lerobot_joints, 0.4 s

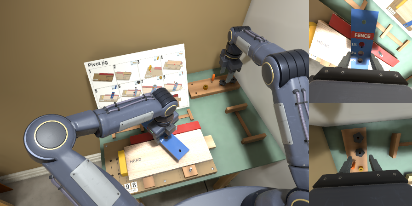R joints -8 62 -32 49 9 70 79, 645 -272 957, -1 0 -100, -100 0 1, 52. L joints 22 52 57 110 -66 70 -82, 416 94 961, 0 0 -100, 49 -87 0, 58. Torso joints 578. Base. Camera 81 177 1673, 57 -10 -82, -23 -97 -4
{"right_j1.pos": -7.8, "right_j2.pos": 62.2, "right_j3.pos": -32.1, "right_j4.pos": 49.5, "right_j5.pos": 8.6, "right_j6.pos": 70.1, "right_j7.pos": 79.2, "right_grip.pos": 48, "left_j1.pos": 22.5, "left_j2.pos": 52.0, "left_j3.pos": 57.2, "left_j4.pos": 110.3, "left_j5.pos": -66.3, "left_j6.pos": 70.5, "left_j7.pos": -81.6, "left_grip.pos": 52, "t1.pos": 577.7, "forward.pos": 0.0, "left.pos": 0.0, "turn_left.pos": 0.0}

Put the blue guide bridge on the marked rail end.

{"right_j1.pos": -7.1, "right_j2.pos": 63.5, "right_j3.pos": -31.9, "right_j4.pos": 49.2, "right_j5.pos": 8.8, "right_j6.pos": 68.5, "right_j7.pos": 79.0, "right_grip.pos": 48, "left_j1.pos": 16.9, "left_j2.pos": 54.9, "left_j3.pos": 58.9, "left_j4.pos": 113.4, "left_j5.pos": -67.5, "left_j6.pos": 71.6, "left_j7.pos": -89.2, "left_grip.pos": 43, "t1.pos": 578.5, "forward.pos": 0.0, "left.pos": 0.0, "turn_left.pos": 0.0}
